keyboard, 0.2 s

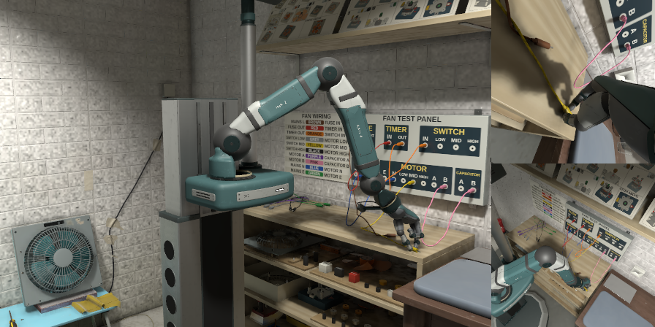R 511 443 1312, 17 93 -33, 89 0 45, 1, tips 16 35 123, 16 58 123, 7 44 70. Base. Camera 457, 0 14 99, 100 1 0

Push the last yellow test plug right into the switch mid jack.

> d3 w2 k4 q5 l2 x1 thumb 0 1 0 middle 0 0 -2
